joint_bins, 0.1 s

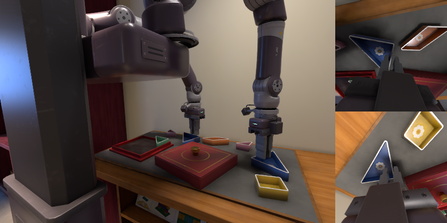R joints 37 55 36 90 3 -1 82, 315 -384 68, 0 0 -100, -85 53 0, 16. L joints -34 74 17 59 0 29 15, 457 -77 70, 0 0 -100, -33 -95 0, 16. Torso joints 886. Base. Camera -289 -400 300, 83 53 -15, 54 -84 -4

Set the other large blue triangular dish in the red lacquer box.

128 128 128 128 128 128 128 43 128 132 128 125 128 127 128 43 128 128 128 128
